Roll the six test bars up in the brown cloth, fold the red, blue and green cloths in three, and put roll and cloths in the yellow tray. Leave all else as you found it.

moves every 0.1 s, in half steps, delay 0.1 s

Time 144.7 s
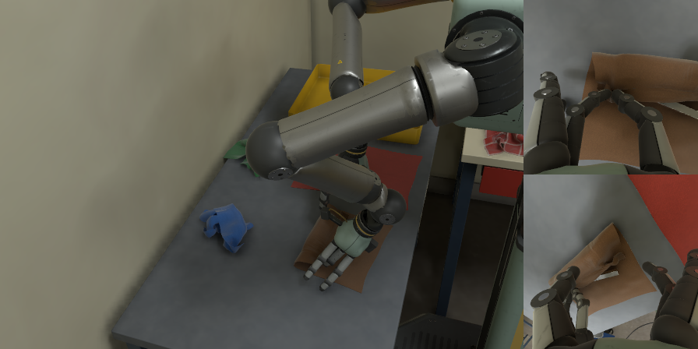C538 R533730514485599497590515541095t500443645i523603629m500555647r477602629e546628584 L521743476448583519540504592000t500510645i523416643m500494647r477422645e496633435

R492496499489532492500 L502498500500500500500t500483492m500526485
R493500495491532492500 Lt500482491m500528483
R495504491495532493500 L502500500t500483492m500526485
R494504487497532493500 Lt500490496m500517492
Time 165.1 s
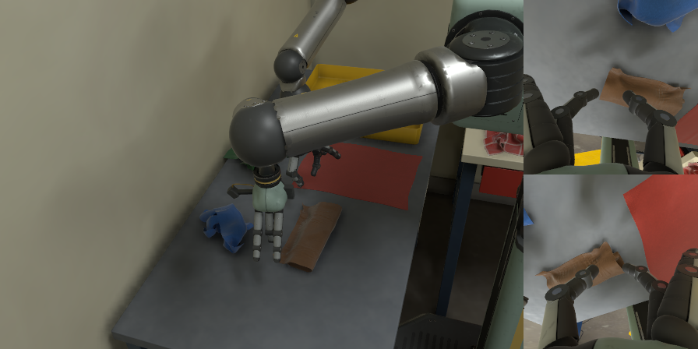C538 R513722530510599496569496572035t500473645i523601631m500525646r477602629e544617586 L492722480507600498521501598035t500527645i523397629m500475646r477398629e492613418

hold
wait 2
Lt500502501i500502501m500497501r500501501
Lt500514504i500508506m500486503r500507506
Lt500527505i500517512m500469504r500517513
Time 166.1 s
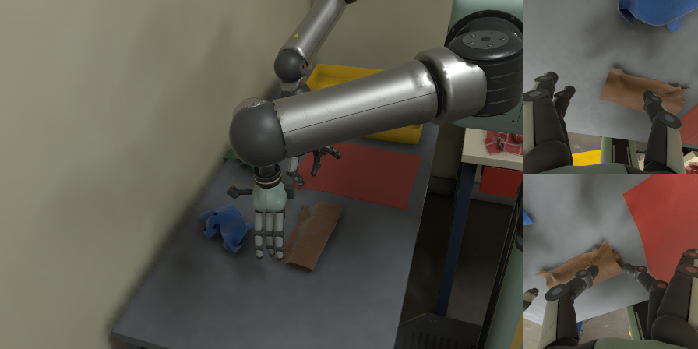C538 R513722530510599496569496572035t500473645i523601631m500525646r477602629e544617586 L492722480507600498521501598120t500568647i523423645m500430648r477424646e492613418

hold
hold
hold
R513498506500496500500t500503500i500502498m500497500 L506498503500494500500t500497499i500504500m500503499r500504500
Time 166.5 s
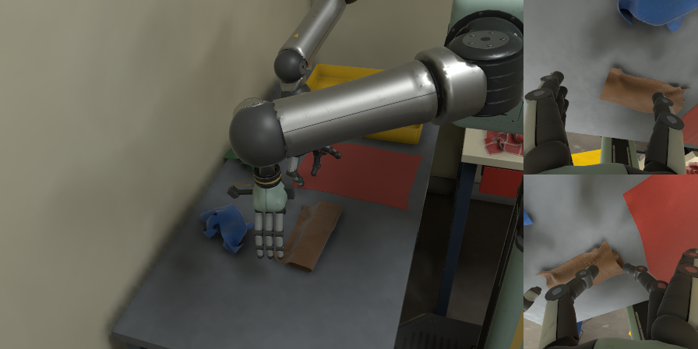C538 R513722530510599496569496572035t500473645i523601631m500525646r477602629e544617586 L492722480507600498521501598126t500575645i523425646m500427647r477425646e492613418

R524496512500492502500t500503499m500496499r500500501e508490515 L511498506500486502500t500493500i500508500m500506500r500508500
R537496522500488502500t500510497i500499500m500486496r500498502 L517500509500476502500t500490500i500510500m500509500r500510500
R546494528500484502500t500502500i500503498m500499500r500501500 L520500512500470502500t500489500i500510500m500510500r500510500
R554496531500482502500t500505499i500502498m500493499r500499501 L522500512499466504500t500491500i500510500m500511500r500510500
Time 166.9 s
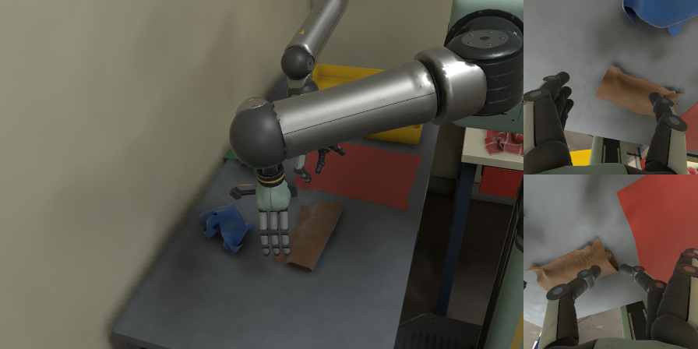C538 R520721534509600497563497578020t500479643i523598633m500517644r477602630e547615592 L494722481506600499505501600112t500565645i523436647m500436647r477436647e492614418

R552494531500484502500t500498501i500503498m500505502r500501499 L522500512499466504500t500493500i500511500m500510500r500511500
R550494531502484502500t500498501i500504496 L522500512501468504500t500494500i500511500m500510500r500511500
R548496530502482502500 L522500512502468502500t500494500i500511500m500510500r500510500
R550496531500482502500i500503497 L521500510500468502500t500493500i500504500m500503500r500504500
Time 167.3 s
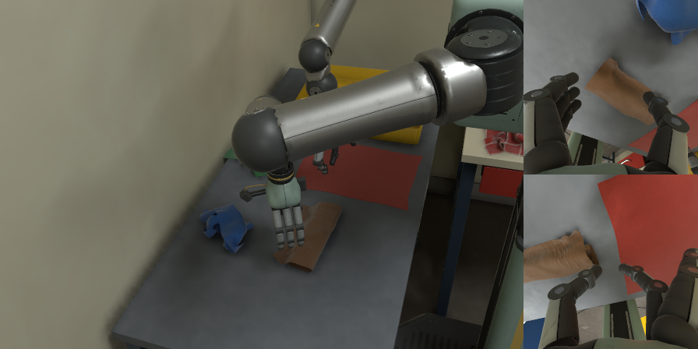C538 R532720541507600498551498586026t500477645i523602630m500521646r477602629e553613600 L499723484503600500477501597089t500557646i523450647m500450647r477450647e493617419

R550494529500484502500 L521500510500468502500t500493500i500504500m500504500r500504500
R550494531500484502500 L520500512499466504500t500498500i500501500m500500499r500501500
R550496531500482502500 L522500512499466504500t500498500i500505500m500504500r500505500
R550496529500482502500 L522500512499468504500t500501499i500501500m500500499r500501500
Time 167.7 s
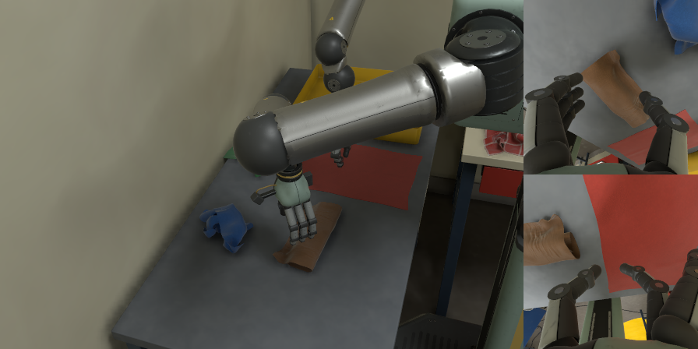C538 R541719547506600498541499591027t500477645i523603629m500521646r477603629e560611608 L503723487501600500456500590085t500554646i523452647m500451647r477452647e493619421

R550494531501482504500 L520502512500468502500t500497499m500502500r500501500
R550494531501484504500 L522508516502468502500i500501500r500501500
R550494529500484502500 L525512518500466500500t500489500i500505500m500506500r500505500
R550496529500484502500 L527516521500466500500t500498500i500499500m500501500r500499500
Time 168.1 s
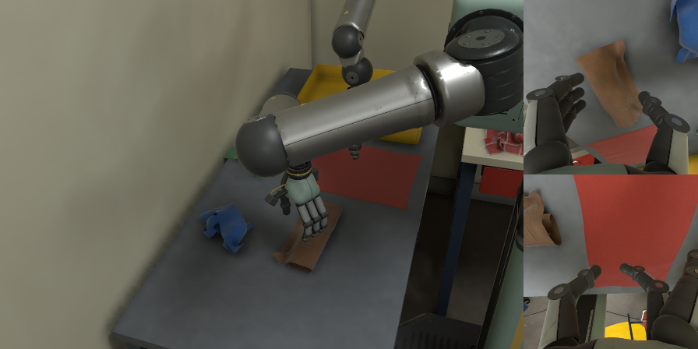C538 R552718555503600499528500596027t500477645i523603629m500521646r477603629e569610615 L508725490500600500433500574076t500548645i523456647m500455646r477456647e493623424

R548496528500482502500e542488529 L527518521500468500500t500499500m500499500
R550496529500482502500 L527518521500468500500i500497500r500497500
R550494531502484502500 L525516520500466500500
R550494529502484502500e564508531 L525516520502466500500
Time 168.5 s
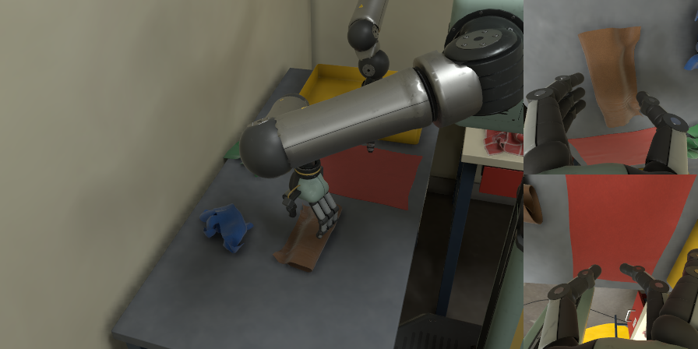C538 R563717561501600500515500599027t500477645i523603629m500521646r477603629e580609622 L513729495500600500417500555078t500549645i523453647m500453647r477453647e494628430

R548494528500484502500e578516531 L525516520502468500500
R541496523500486502500 L522514516500474500500
R530496517502490502500 L516510511500482500500
R515498507 L508504503
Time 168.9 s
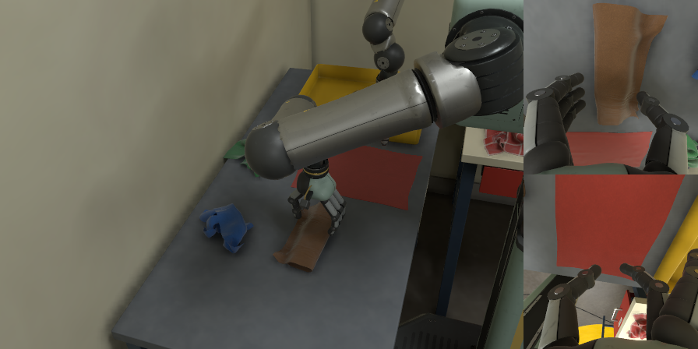C538 R570717566500600500506500600027t500477645i523603629m500521646r477603629e593611627 L517732499500600500409500540078t500549645i523453647m500453647r477453647e495633434

R504498501500498500500 L500500498500498500500
hold
hold
hold
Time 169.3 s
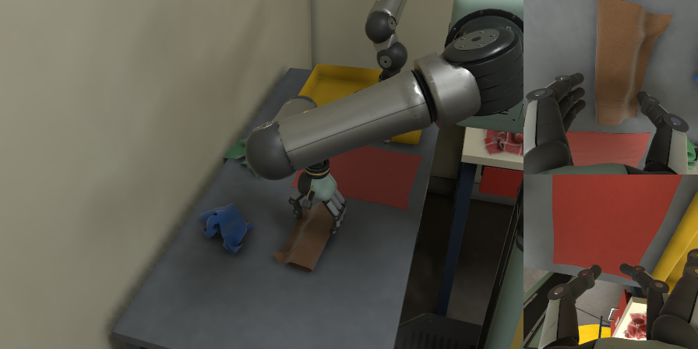C538 R570717566500600499505501600027t500477645i523603629m500521646r477603629e595610627 L517732499500600500408500540078t500549645i523453647m500453647r477453647e496633434

hold
R499498496
L498500498
hold
hold
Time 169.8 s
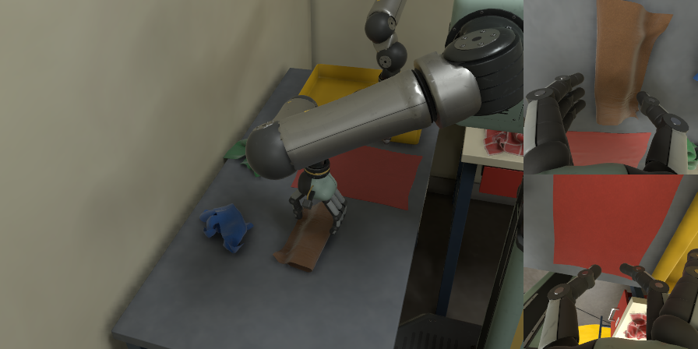C538 R570717566500600499505501600027t500477645i523603629m500521646r477603629e594610627 L517732499500600500408500540078t500549645i523453647m500453647r477453647e495633434

hold
L502506498
L500514498
L500526498
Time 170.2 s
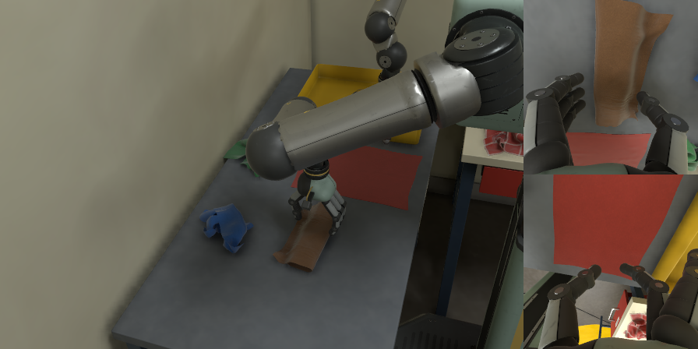C538 R570717566500600499505501600027t500477645i523603629m500521646r477603629e594610627 L517734499500600500408500540078t500549645i523453647m500453647r477453647e496634434

L498532500
L498536500
L498534500
L500528498e503508507
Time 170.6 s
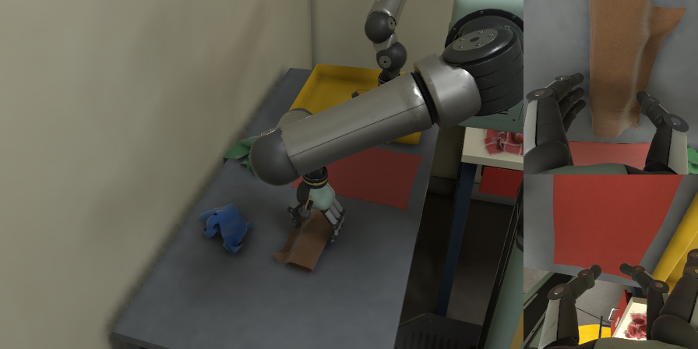C538 R570717566500600499505501600027t500477645i523603629m500521646r477603629e594610627 L516741499500600500409500540078t500549645i523453647m500453647r477453647e497637435

L498518500
L498508500
hold
hold
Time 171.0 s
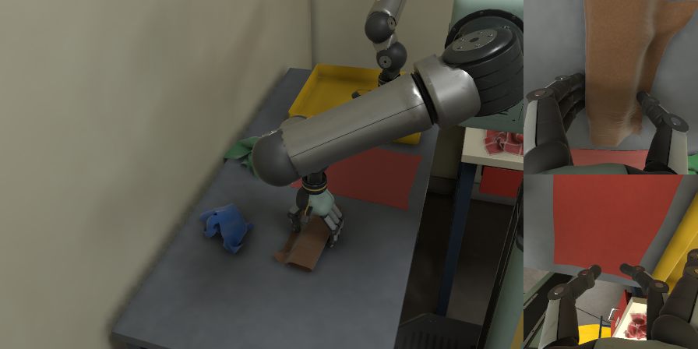C538 R570717566500600499505501600027t500477645i523603629m500521646r477603629e594611627 L516744499500600500408500540078t500549645i523453647m500453647r477453647e498638436

Lt500498500i500501500m500502500r500501500
Lt500494500i500505500m500505500r500505500
hold
Lt500496500i500505500m500505500r500505500
Lt500497500i500505500m500505500r500505500
Lt500496500i500505500m500505500r500505500
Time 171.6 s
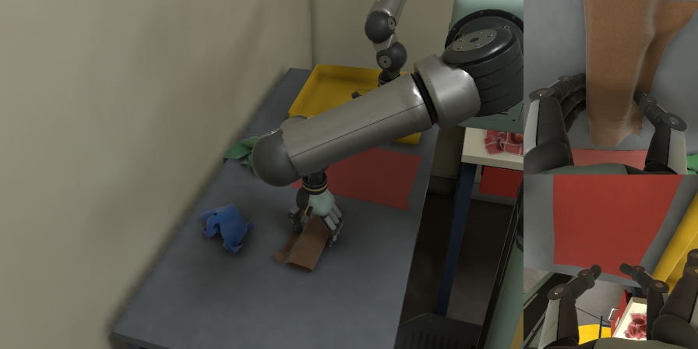C538 R570717566500600499505501600027t500477645i523603629m500521646r477603629e594611627 L516744499500600500409500540067t500544645i523459647m500459647r477459647e498638436

Lt500496500i500505500m500505500r500505500
Lt500495500i500505500m500505500r500505500
Lt500495500i500505500m500505500r500505500
Lt500495500i500505500m500505500r500505500
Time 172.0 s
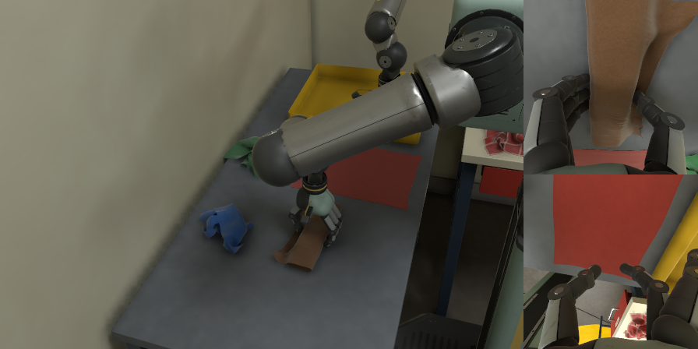C538 R570717566500600499505501600027t500477645i523603629m500521646r477603629e594611627 L516744499500600500409500540058t500539645i523464647m500463647r477463647e498638436

Lt500495500i500505500m500505500r500505500
L500500498t500495500i500505500m500505500r500505500
Lt500495500i500506500m500505500r500505500
Lt500499500m500505500r500506500
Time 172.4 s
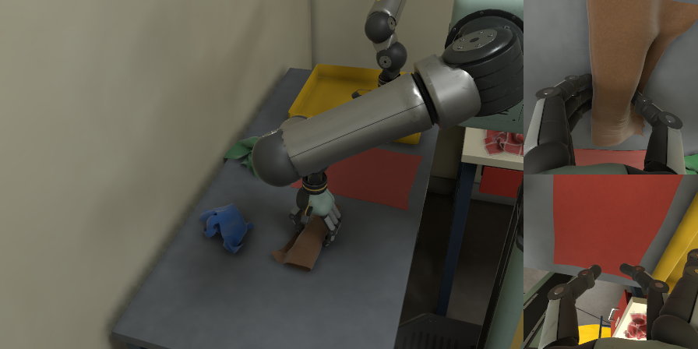C538 R570717566500600499505501600027t500477645i523603629m500521646r477603629e594610627 L516744499500600500408500540054t500537645i523466647m500466647r477466647e498638436

Li500506500m500506500
Lt500499499i500506499r500506499
Lt500499499i500507499m500506499r500506499
Lt500499499i500507499m500506499r500506499
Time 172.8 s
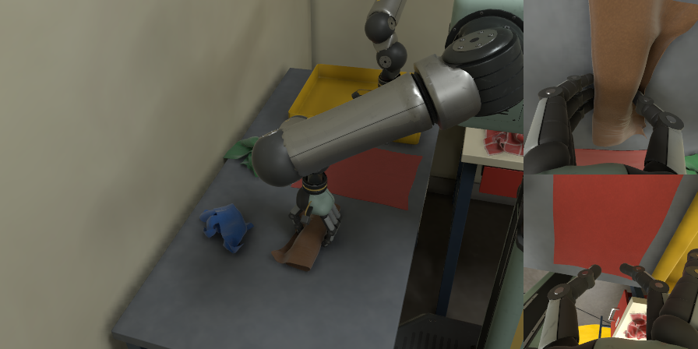C538 R570717566500600499505501600027t500477645i523603629m500521646r477603629e594611627 L516744499500600500408500540054t500540645i523469647m500469647r477469647e498638436

Lt500499500m500506500
Lt500499500i500506499r500506500
Lt500499501i500506500m500506500
Lt500499500i500506499m500507499
Lt500499500i500506499m500507499r500506499
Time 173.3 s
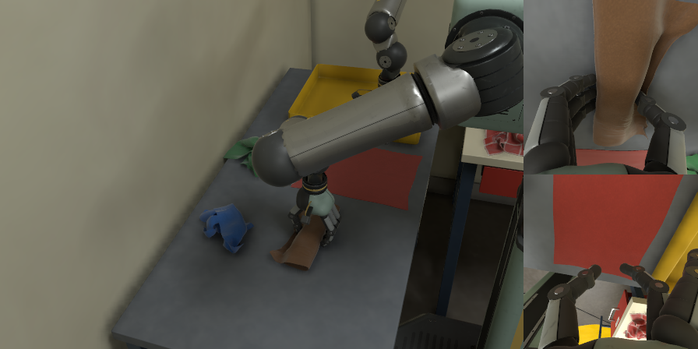C538 R570717566500600499505501600027t500477645i523603629m500521646r477603629e594611627 L516744499500600500408500540054t500544645i523473647m500473647r477473647e498638436

Lt500500499i500507499m500507499r500507499
hold
Lt500499500m500507499
Lt500499500i500506499m500507499r500506499
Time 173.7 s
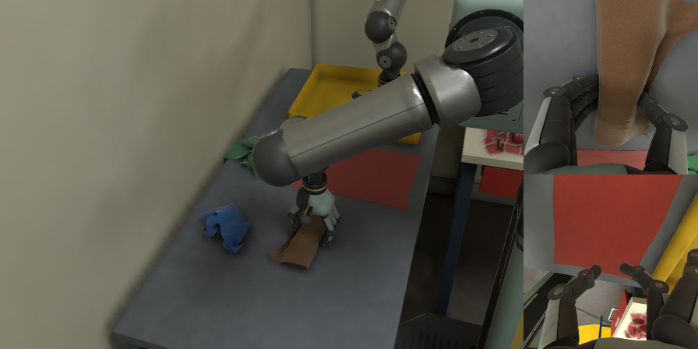C538 R570717566500600499505501600027t500477645i523603629m500521646r477603629e594611627 L516744499500600500409500540054t500547644i523476647m500476647r477476647e498638436

Li500506500r500506500
Lt500499501m500506500
Li500506500m500506500r500506500
Lt500498500i500507499m500507499r500507499
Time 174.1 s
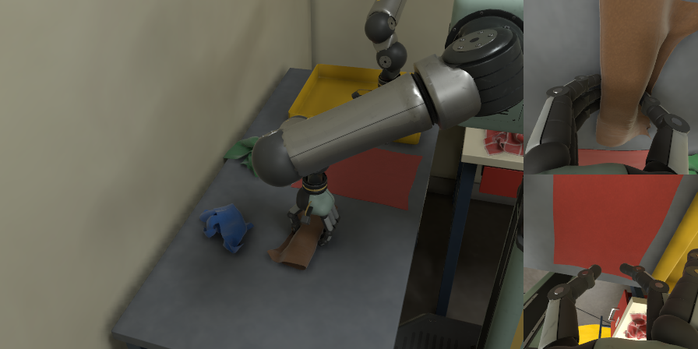C538 R570717566500600499505501600027t500477645i523603629m500521646r477603629e594611627 L516744499500600500408500540054t500551645i523479648m500479648r477480647e498638436

Li500508499m500508499r500507499
Lt500497500i500508499m500508499r500507499
Li500508499m500508499r500507499
Li500508499m500508499r500507499
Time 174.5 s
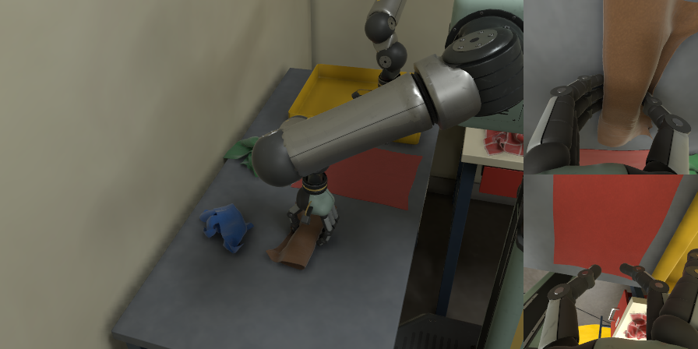C538 R570717566500600499505501600027t500477645i523603629m500521646r477603629e594611627 L516744499500600500408500540053t500554644i523483648m500483648r477483648e498638436

Li500504499m500503499r500508499
Lt500495501r500508499
Lt500494500i500505498m500505498r500504498
Lt500487500i500508497m500508497r500507497
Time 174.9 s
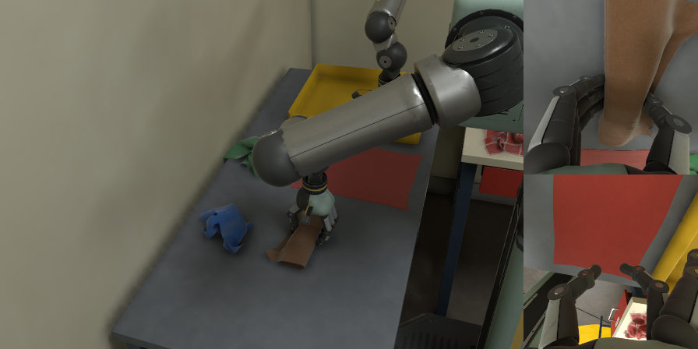C538 R570717566500600499505501600027t500477645i523603629m500521646r477603629e594611627 L516744499500600500409500540054t500555644i523484648m500484648r477485648e498638436

Lt500479500i500511496m500511496r500509496
Lt500475499i500513495m500514495r500512495
hold
Lt500478499i500512496
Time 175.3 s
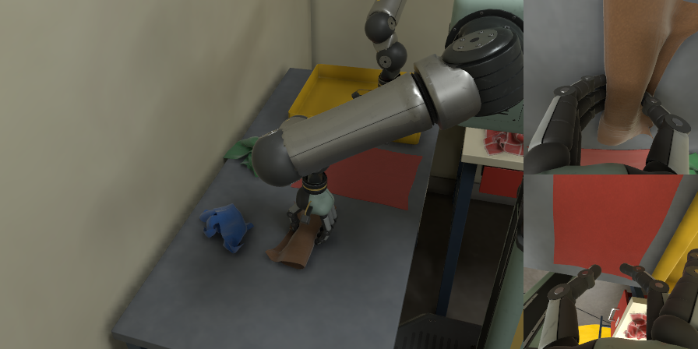C538 R570717566500600499505501600027t500477645i523603629m500521646r477603629e594610627 L516744499499600500408499540047t500551644i523487647m500487647r477487647e498638436

Li500511496
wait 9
L503504496
hold
hold
hold
L503498496
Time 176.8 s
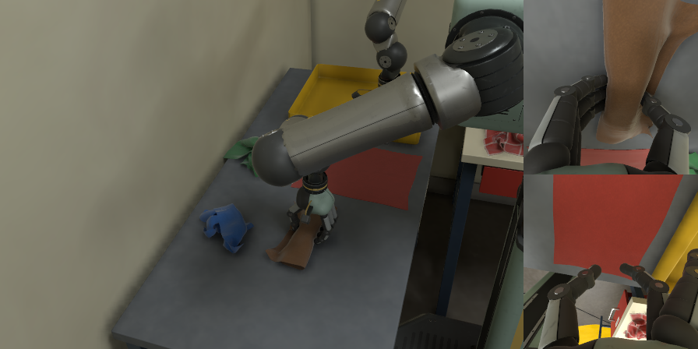C538 R570717566500600499505501600027t500477645i523603629m500521646r477603629e594611627 L516744499499600500408499540047t500551644i523487647m500487647r477487647e498638436

L503492494
L501484496
L501476496
L500470498
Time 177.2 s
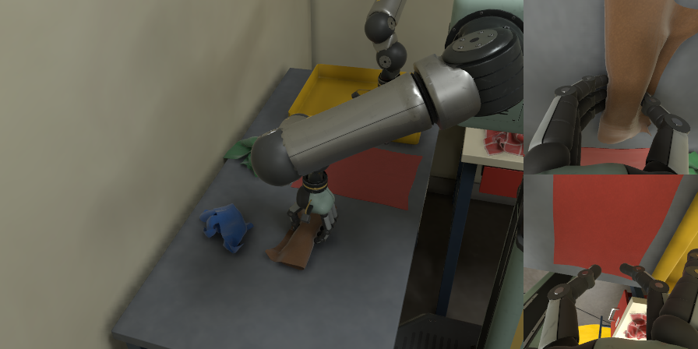C538 R570717566500600499505501600027t500477645i523603629m500521646r477603629e594611627 L516742499500600500409500540039t500546645i523490646m500490646r477489646e497636435

L501472496t500485498i500508498m500509498r500508498
L501474496t500488498i500508499m500508499r500508499
L501474496t500491498i500508500m500508500r500508500
L500478498t500492499i500508500m500508500r500508500
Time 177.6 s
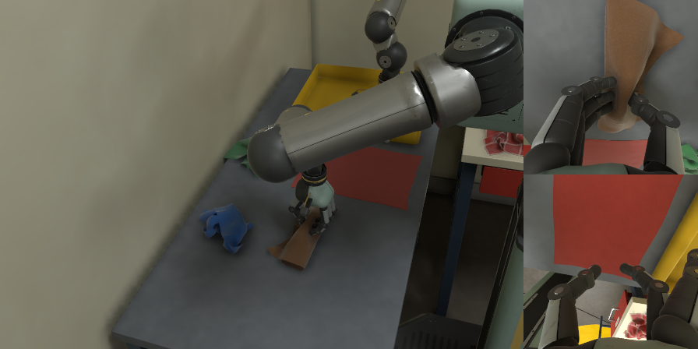C538 R570717566500600499505501600027t500477645i523603629m500521646r477603629e594610627 L515736498500600500408500540007t500526643i523501643m500502643r477500643e496633434

L502484498t500493498r500507499
L500492498t500493498i500504499m500504499r500505499
Lt500492498
L500498498
